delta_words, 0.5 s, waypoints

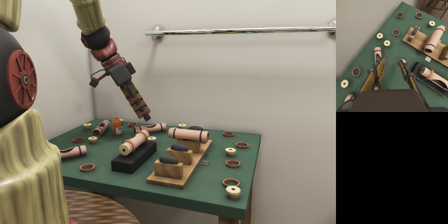R -85 242 910, 46 88 12, 26 0 -96, 45. Camera 336, -1 26 97, 100 2 0

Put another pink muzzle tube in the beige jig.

R left 5 down 25 away 58 tipnear 1 ccw 6 tipleft 3
